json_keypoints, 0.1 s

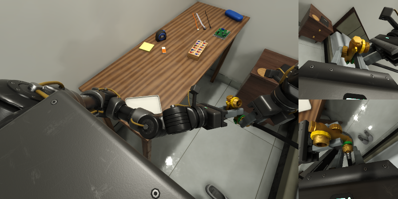R 480 -55 206, -11 16 -98, 76 -62 -18, 30. L 500 0 202, 80 -59 -13, -39 -66 64, 36. Camera 108 46 645, 46 36 -81, 62 -78 0
{"right": {"points": [493.7, -73.3, 323.4, 461.3, -39.0, 210.3, 499.5, -70.2, 201.0]}, "left": {"points": [404.1, 70.5, 217.5, 489.2, -18.6, 220.4, 510.7, 18.2, 184.5]}}

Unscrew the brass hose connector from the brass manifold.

{"right": {"points": [481.5, -65.2, 326.3, 471.9, -49.7, 207.2, 489.3, -60.7, 206.2]}, "left": {"points": [404.6, 70.0, 217.9, 496.7, -7.1, 209.1, 504.4, 6.2, 196.2]}}
